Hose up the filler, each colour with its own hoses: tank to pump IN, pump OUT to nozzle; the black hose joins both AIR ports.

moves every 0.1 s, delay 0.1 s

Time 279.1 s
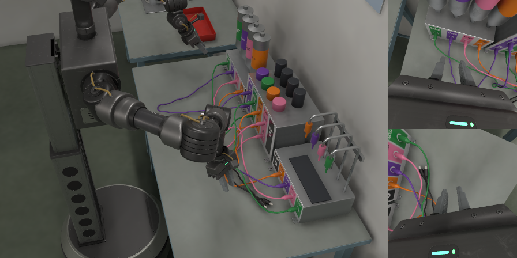C545 R530822506523595477429500430022e508724475 L510802684556582513523500403033e449715724

R517517559507517506500
R513523546506513504500
R508528530505508502500
R504525513503504501500e505516512
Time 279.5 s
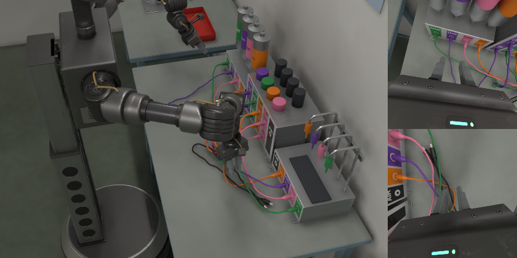C545 R536828525512597480416499445022e515729490 L510802684556582513523500403033e449715724

R501518504
R500509500
hold
hold
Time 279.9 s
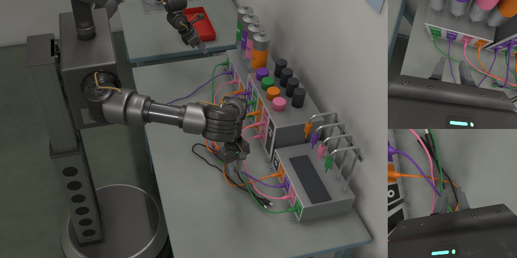C545 R537836529510598482414500448022e516734493 L510802684556582513523500403033e449715724

hold
hold
R500503499500499499497
R500508499
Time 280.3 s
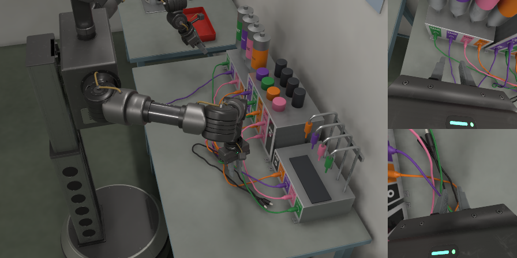C545 R537836529511598482415500448022e516734493 L510802684556582513523500403033e449715724

R499515499500498500500
R500520499500497500500
R502523500500497500500
R505521502500497499500
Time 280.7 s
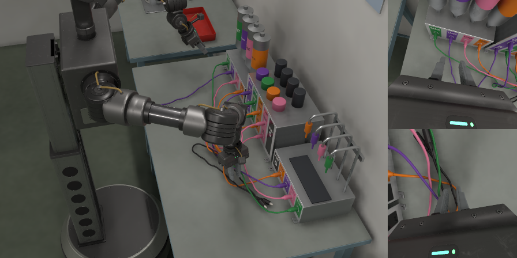C545 R537843529511598483416500445019e516738494 L510802684556582513523500403033e449715724

R511514507
R516507510
R515506510
R510509506500500500500
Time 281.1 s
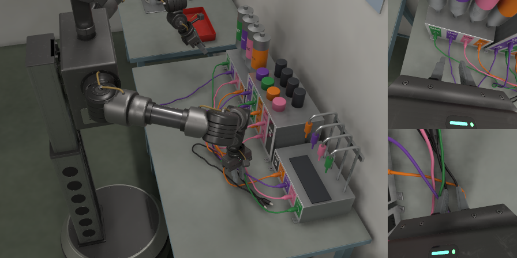C545 R541848531512598483417501444019e517742497 L510802684556582513523500403033e449715724

R505510502
R502508500
hold
R501502500
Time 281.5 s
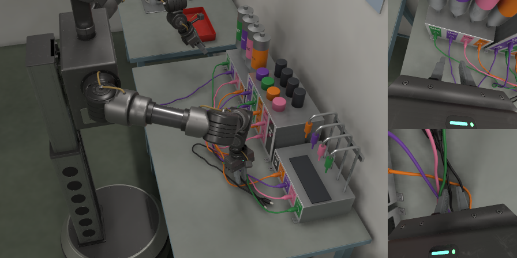C545 R543851532512598483417500444019e518745500 L510802684556582513523500403033e449715724

hold
R500501500500500500497
hold
hold
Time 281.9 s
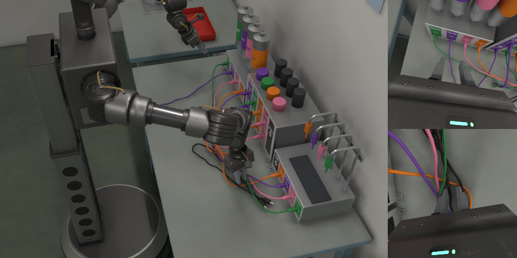C545 R543851532512598483417501444018e518745500 L510802684556582513523500403033e449715724

R501500500500500500497
R500500500500500500497
R500500500500500500497
R500500500500500500497
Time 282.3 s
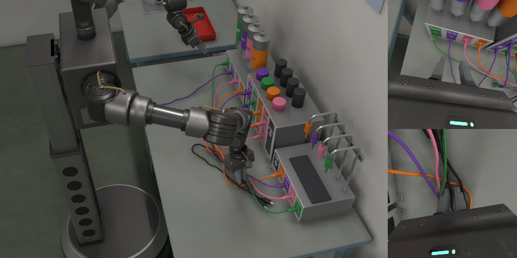C545 R543851532512598483417501444012e518745500 L510802684556582513523500403033e449715724

R500501500500500500497
hold
R500500499500500500497
hold
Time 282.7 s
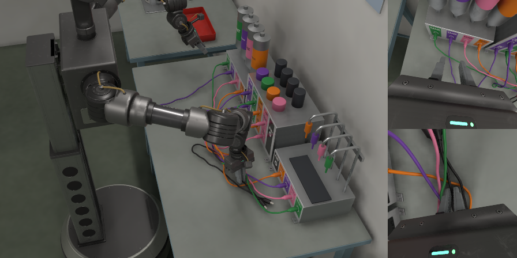C545 R543852532513598483417501444005e518745500 L510802684556582513523500403033e449715724

hold
R500500500
hold
R500501500500500500507
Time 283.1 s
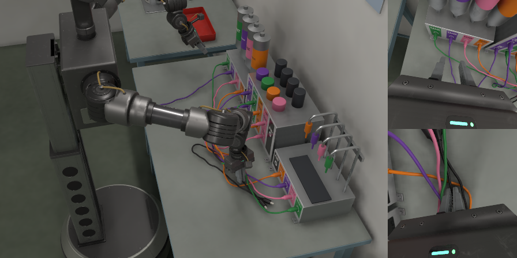C545 R543851532513598483417501444005e518745500 L510802684556582513523500403033e449715724

hold
R500500500
hold
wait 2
R498497499499500501500e501495503
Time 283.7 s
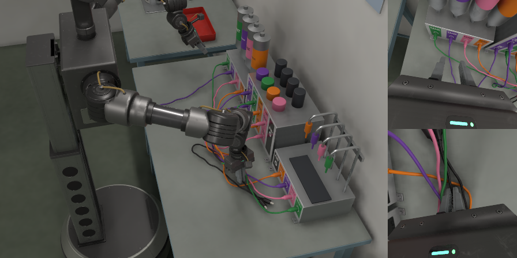C545 R543851532513598483417501444005e518745500 L510802684556582513523500403033e449715724

R494493498
R487491497
R479491495500500501500
R474493495
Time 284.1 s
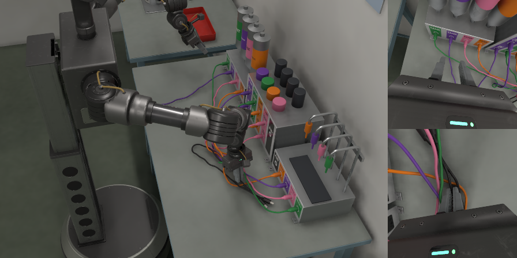C545 R540849531512598482417500444005e518743499 L510802684556582513523500403033e449715724

R471496497
R469499498
R469500500
R469501502
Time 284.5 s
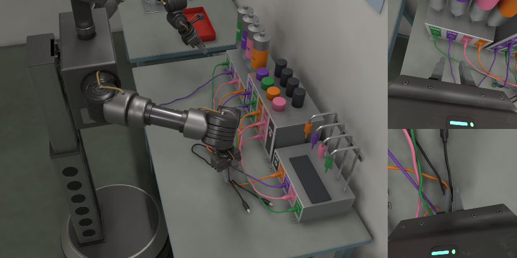C545 R529847530512598482417500444005e517742495 L510802684556582513523500403033e449715724

R470501503e501501504
R470501505
R470501507
R470501508
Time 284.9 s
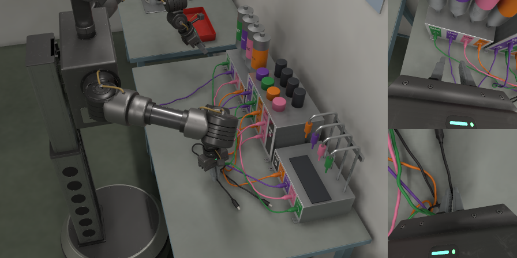C545 R517848532512598483417500444006e517743496 L510802684556582513523500403033e449715724

R471501509
R474501508
R477501507
R483500504
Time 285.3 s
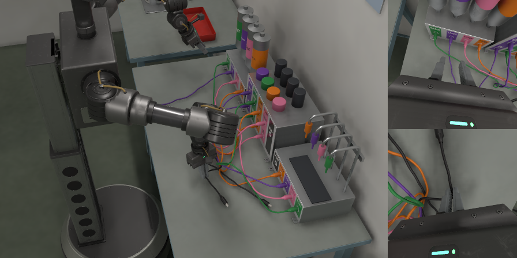C545 R507848535512598483417500444006e518746501 L510802684556582513523500403033e449715724

R488500502
R493500501
hold
hold
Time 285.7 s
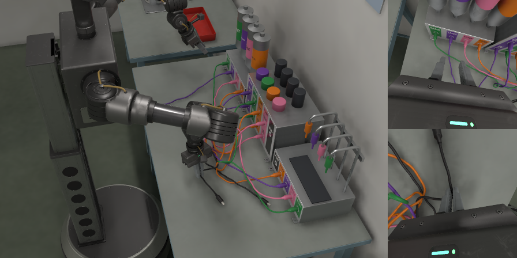C545 R503848536511598482417500444006e518747504 L510802684556582513523500403033e449715724

hold
R503500497500501500490
R507501495
R513501491499503499500
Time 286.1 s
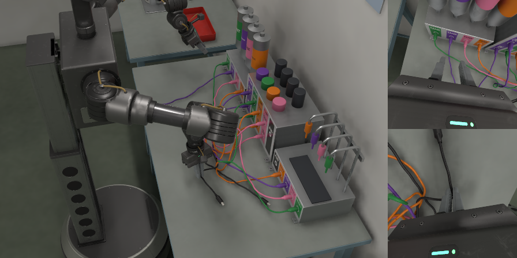C545 R503848536511598482417500444005e518747504 L510802684556582513523500403033e449715724

R517502488499504499500
R519504487499505499500
R519505488499505499500
R517506489499504499500e498499494
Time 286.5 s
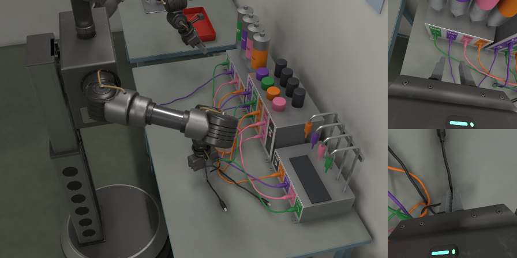C545 R511850531511597480413500450005e517747498 L510802684556582513523500403033e449715724

R514507491499504499500
R510506493
R506504496500502500521
R503502498500501500500
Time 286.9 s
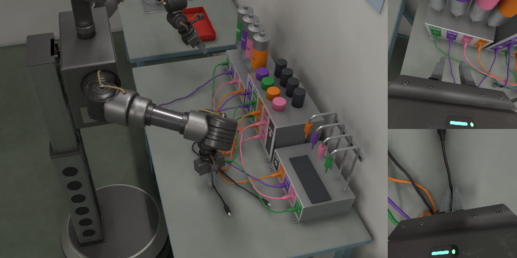C545 R515852528511597479411500454005e517747496 L510802684556582513523500403033e449715724

hold
hold
hold
hold
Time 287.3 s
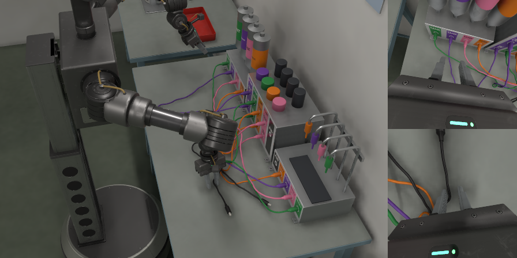C545 R515853528511597479411500454026e516747496 L510802684556582513523500403033e449715724

R500499500
R500496500
R500491500500500500508
R500483499498500499500
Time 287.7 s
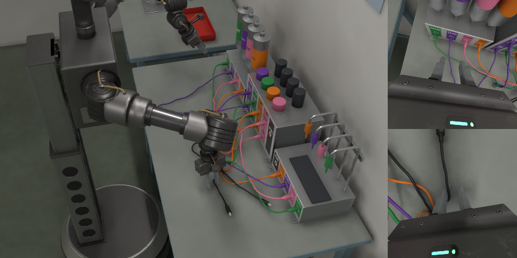C545 R515851528511597479411500454026e517746496 L510802684556582513523500403033e449715724

R499477498496500498500
R498474498494500497500
R499476498492500496500e507478527
R500482498492500496500e507480530
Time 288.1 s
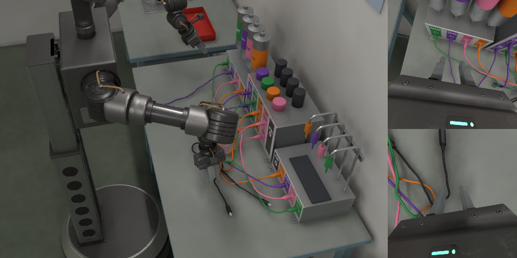C545 R515842527515595472411500454034e518739501 L510802684556582513523500403033e449715724

R500488498494500497500e504485523
R499494498e502492512
hold
hold
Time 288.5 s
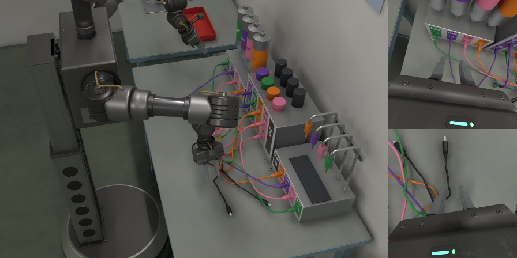C545 R515838526517593467411500454034e520735507 L510802684556582513523500403033e449715724

hold
hold
R506500499501498501497
R514500497502495501500
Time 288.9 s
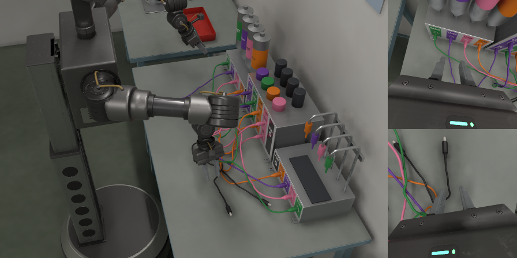C545 R516839526517593467412500453031e519735507 L510802684556582513523500403033e449715724

R525501494504490502497
R533502491505487503500
R538502490505485504497
R539502491506484504500
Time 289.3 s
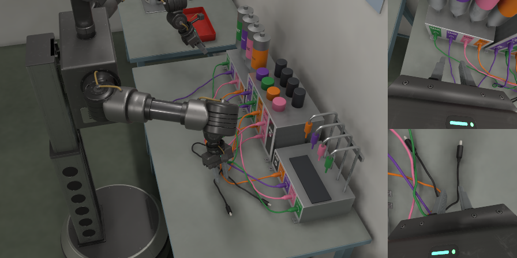C545 R528839523518595475420499440025e517734495 L510802684556582513523500403033e449715724

R538504493505484504500e490507470
R536507493505485504500
R531516495504488503500
R525524498503491502500e499520499
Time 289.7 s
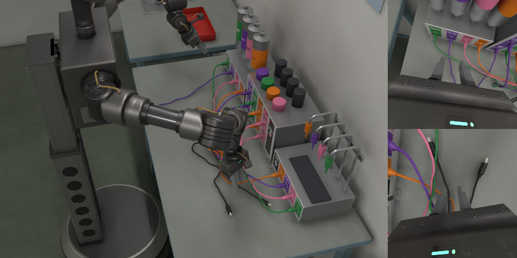C545 R542843521516598485434500425025e514737486 L510802684556582513523500403033e449715724

R515527500501495501500e499526500
R507524500
R501517500
R500511500
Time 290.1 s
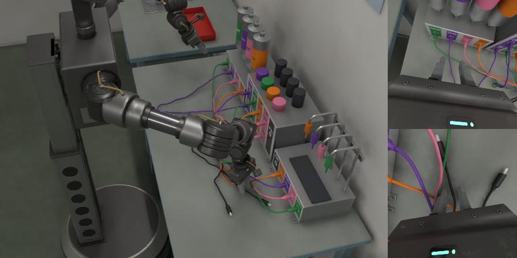C545 R546851520515598487437499422025e514744487 L510802684556582513523500403033e449715724

hold
hold
R500500501
R500500501500499500497
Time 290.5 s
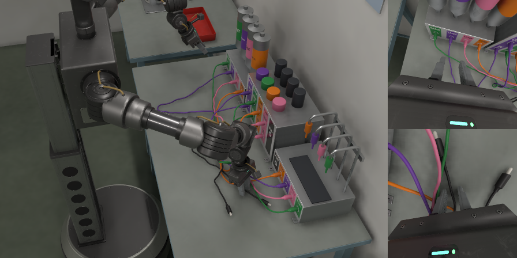C545 R546853520516598487437500422025e514747487 L510802684556582513523500403033e449715724

hold
R499500500
R499500500500500500497
hold
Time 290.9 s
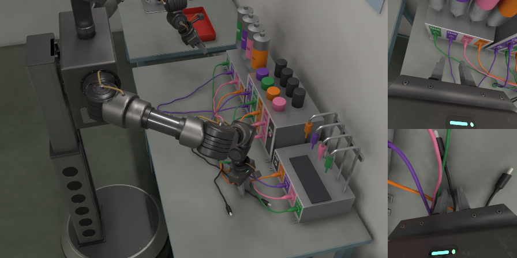C545 R546853521516598487438500422019e514747487 L510802684556582513523500403033e449715724

R500500500500500500497
hold
R500500500500500500497
hold
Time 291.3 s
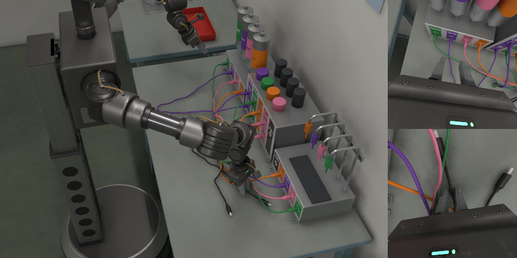C545 R546853521516598487438500422013e514747487 L510802684556582513523500403033e449715724

R500500500500500500497
hold
R500499500500500500497
hold
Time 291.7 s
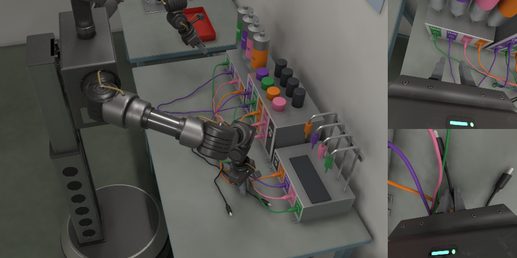C545 R546853521516598487438500422006e514747487 L510802684556582513523500403033e449715724

R500500500500500500497
hold
hold
hold
hold
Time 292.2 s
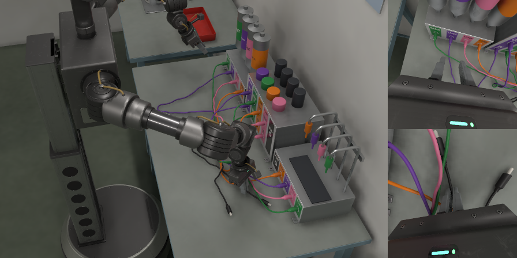C545 R546854521516598487438500422005e514747487 L510802684556582513523500403033e449715724

R496497501500501500507
R492494503
R486490506500502499500
R481489509500502499500
R476491510500503500500
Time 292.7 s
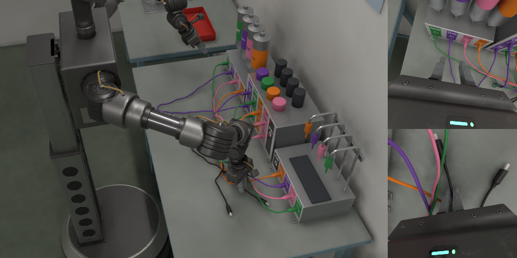C545 R543851522516598487437500423005e514746487 L510802684556582513523500403033e449715724

R474495509500504501500
R473498509500504501500
R473499508500504500500
R475500508500504500500
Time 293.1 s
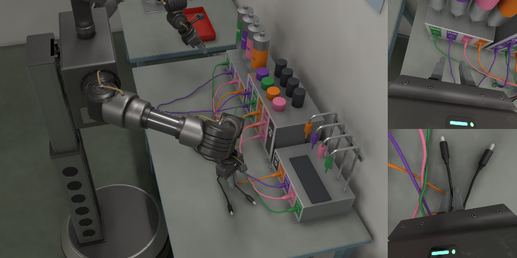C545 R533849525516598486433500426005e514745487 L510802684556582513523500403033e449715724

R478500507500503500500
R484500505
R491499503500501500500
R496500501
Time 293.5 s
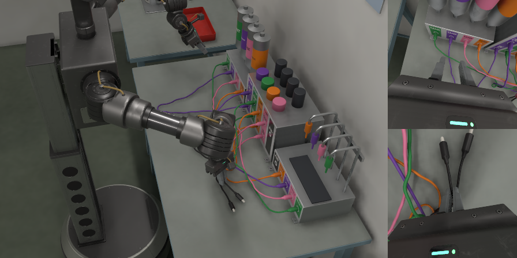C545 R525849528515598485430500429005e514746489 L510802684556582513523500403033e449715724

R498500501
hold
hold
hold
